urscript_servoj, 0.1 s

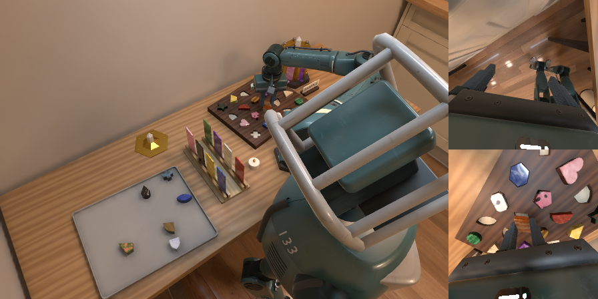R joints 89 127 -103 103 87 -75 -127, 137 -626 57, 1 0 -100, 98 22 1, 26. L joints 5 104 9 127 110 -93 38, 311 362 233, 0 0 -100, 0 -100 0, 110. Torso joints 425. Base. Camera 208 295 922, 6 -62 -78, -99 -10 0
servoj([1.5498, 2.2208, -1.8049, 1.7947, 1.5266, -1.3119, -2.2096]) # right
rq_move(195) # right
servoj([0.0950, 1.8167, 0.1494, 2.2105, 1.9143, -1.6164, 0.6547]) # left
rq_move(0) # left
set_torso([0.425])
set_base([0.000, 0.000, 0.0000])

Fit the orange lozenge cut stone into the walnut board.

servoj([1.5516, 2.2128, -1.8388, 1.7883, 1.5196, -1.2811, -2.2061]) # right
rq_move(255) # right
